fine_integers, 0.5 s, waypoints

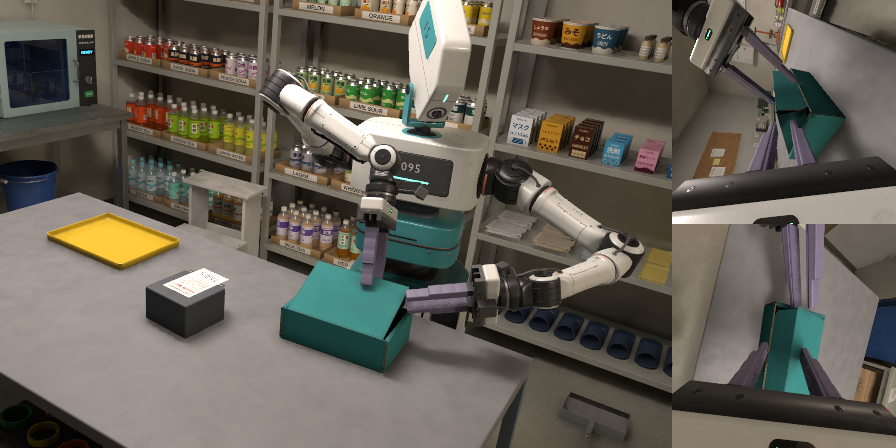R 492 22 114, 48 13 -87, 88 -8 47, 60. L 528 118 110, 30 -93 -20, -36 8 -93, 24. Base. Camera 1672 304 718, -89 -28 -37, -34 94 9
49208,2177,11381,20391,19514,6584,5976,52836,11787,11038,7571,-23132,19861,2387,0,0,0

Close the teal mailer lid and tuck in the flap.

48010,2290,8406,21058,19968,5940,5957,52082,13854,11537,7525,-23117,19854,2387,1,-15,-5
